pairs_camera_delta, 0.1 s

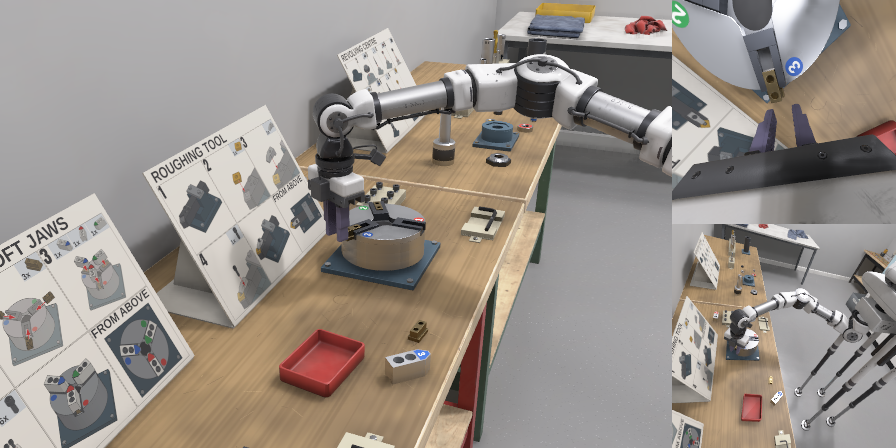R 2 14 1324, 2 90 44, 60 34 -72, 23. Base. Camera 688, -1 -90 -43

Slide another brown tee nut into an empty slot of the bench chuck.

position x=+7 y=+3 z=-7 rotation rx=+0.0 ry=+0.0 rz=+0.0
